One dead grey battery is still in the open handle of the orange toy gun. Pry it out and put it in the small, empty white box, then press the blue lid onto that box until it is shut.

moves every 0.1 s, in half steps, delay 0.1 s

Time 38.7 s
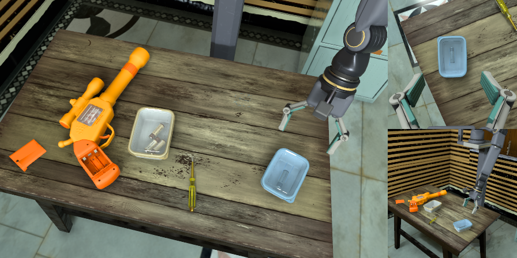C558 R562641337479592467415500553096e581521389

hold
hold
hold
hold
hold
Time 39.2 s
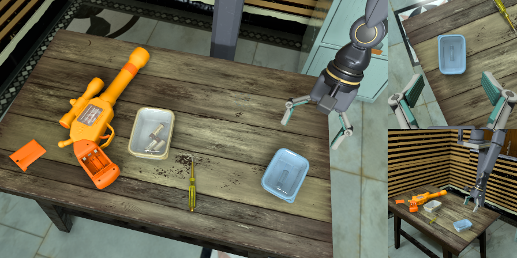C558 R562640337479592467415500553096e581520388

hold
hold
hold
hold
hold
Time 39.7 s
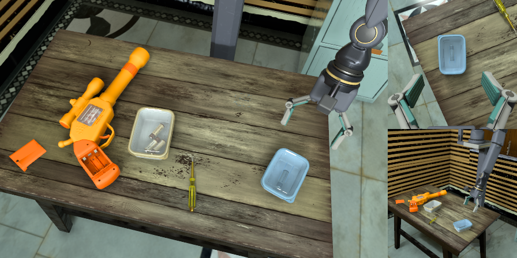C558 R562640337479592467415500553096e581520388

hold
hold
hold
hold
hold
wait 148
done
